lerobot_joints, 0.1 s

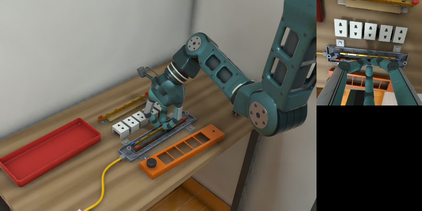R joints 14 -4 100 41 -85 95, 399 -3 52, 11 0 -99, -36 -93 -4, 10, tips 0 -14 153, 12 7 153, -11 7 153. Torso joints 734. Base. Camera -174 577 733, 57 -56 -61, -67 -74 5
{"j1.pos": 14.5, "j2.pos": -3.8, "j3.pos": 99.8, "j4.pos": 41.3, "j5.pos": -85.4, "j6.pos": 95.4, "grip.pos": 7, "thumb_x.pos": 0.0, "thumb_y.pos": -13.8, "thumb_z.pos": 152.7, "index_x.pos": 11.6, "index_y.pos": 6.7, "index_z.pos": 152.5, "middle_x.pos": -11.4, "middle_y.pos": 6.6, "middle_z.pos": 152.9, "t1.pos": 734.2, "forward.pos": 0.0, "left.pos": 0.0, "turn_left.pos": 0.0}

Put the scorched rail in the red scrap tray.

{"j1.pos": 13.3, "j2.pos": -2.6, "j3.pos": 98.8, "j4.pos": 39.6, "j5.pos": -84.6, "j6.pos": 102.8, "grip.pos": 7, "thumb_x.pos": 0.0, "thumb_y.pos": -13.2, "thumb_z.pos": 153.0, "index_x.pos": 11.2, "index_y.pos": 7.2, "index_z.pos": 152.5, "middle_x.pos": -11.3, "middle_y.pos": 6.7, "middle_z.pos": 152.9, "t1.pos": 734.2, "forward.pos": 0.1, "left.pos": 0.0, "turn_left.pos": 0.0}
